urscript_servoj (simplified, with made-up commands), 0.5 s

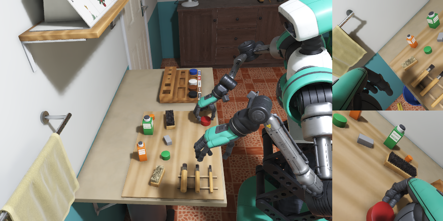R joints 70 43 -86 124 30 -78 75, 436 -47 40, 0 1 -100, 99 16 0, 45, tips 14 13 124, 23 73 125, 6 72 125, -10 43 55, -22 42 51. L joints -8 53 59 134 76 -105 11, 334 419 263, 0 -1 -100, -100 2 0, 41, tips 16 -22 124, 21 -67 125, 4 -90 125, -12 -91 122, -27 -92 108. Torso joints 239. Base. Camera 286 1014 857, 26 -77 -58, -96 -26 -8
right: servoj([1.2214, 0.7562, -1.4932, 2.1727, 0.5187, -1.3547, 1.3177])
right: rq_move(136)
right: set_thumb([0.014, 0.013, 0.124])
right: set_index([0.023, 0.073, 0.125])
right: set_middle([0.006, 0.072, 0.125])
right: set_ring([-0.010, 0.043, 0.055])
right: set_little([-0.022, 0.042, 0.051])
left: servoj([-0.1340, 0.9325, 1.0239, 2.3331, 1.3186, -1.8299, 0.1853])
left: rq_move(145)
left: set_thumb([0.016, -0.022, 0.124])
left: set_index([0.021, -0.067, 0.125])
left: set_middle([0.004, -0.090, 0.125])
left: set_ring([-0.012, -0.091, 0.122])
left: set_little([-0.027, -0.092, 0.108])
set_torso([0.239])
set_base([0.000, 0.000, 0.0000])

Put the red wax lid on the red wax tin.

right: servoj([1.2149, 0.7594, -1.4932, 2.1698, 0.5133, -1.3422, 1.3205])
right: rq_move(128)
right: set_thumb([0.014, 0.011, 0.124])
right: set_index([0.024, 0.075, 0.125])
right: set_middle([0.006, 0.074, 0.125])
right: set_ring([-0.010, 0.044, 0.055])
left: rq_move(146)
set_base([0.000, 0.000, 0.0002])
